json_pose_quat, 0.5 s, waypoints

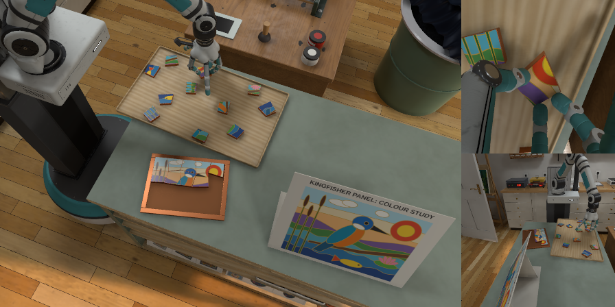R 502 275 56, 0 0 -100, 72 69 0, 35, tips 0 -28 147, 112 -36 129, 13 21 148, -12 21 148, -112 -36 129. Base. Camera 842 -515 1113, -11 42 -90, 94 34 4
{"arm": {"position": [0.502, 0.275, 0.056], "rotation": [0.000, -0.393, -0.919, 0.001], "gripper": 0.035, "thumb": [0.000, -0.028, 0.147], "index": [0.112, -0.036, 0.129], "middle": [0.013, 0.021, 0.148], "ring": [-0.012, 0.021, 0.148], "little": [-0.112, -0.036, 0.129]}, "base": [0.000, 0.000, 0.000]}

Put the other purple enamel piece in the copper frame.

{"arm": {"position": [0.594, 0.099, 0.061], "rotation": [-0.001, -0.492, -0.871, 0.003], "gripper": 0.020, "thumb": [0.000, -0.012, 0.139], "index": [0.112, -0.036, 0.130], "middle": [0.011, 0.007, 0.142], "ring": [-0.009, 0.013, 0.145]}}
